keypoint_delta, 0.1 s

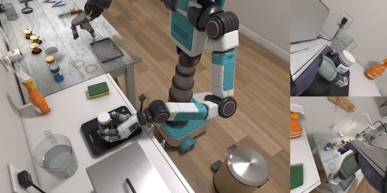R -264 538 794, 1 100 0, -92 1 38, 79, tips 15 0 122, 23 94 122, 7 95 123, -9 31 78, -18 32 70. L -158 715 463, -91 26 32, 33 -2 94, 71, tips 15 -4 122, 21 -91 122, 4 -90 123, -12 -91 119, -28 -90 104. Camera 782, 0 76 65, 100 0 0

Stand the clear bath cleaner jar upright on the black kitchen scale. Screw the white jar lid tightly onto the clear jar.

R500500500504500498496500502t500500500i500500500m500500500r500500499l501501501 L508499497504499512495499487t500508500i500493498m500492500r500491500l500493497
